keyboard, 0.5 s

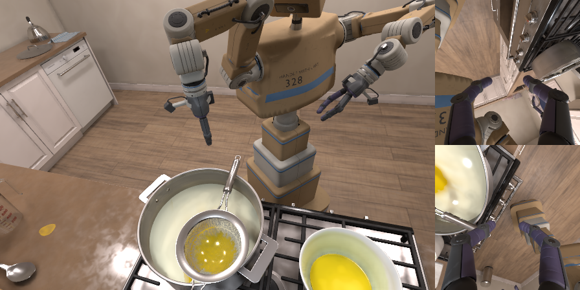R -93 459 533, 2 100 3, -22 -2 98, 41, tips 0 -29 146, 0 28 146. L 279 516 644, -72 69 -12, -16 -33 -93, 56, tips 0 36 146, 0 -36 146. Camera 1631, -9 69 72, 99 13 0

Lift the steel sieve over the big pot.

R> d20 r9 s28 q19 l1 L> a15 r8 s18 i3 q11 j12
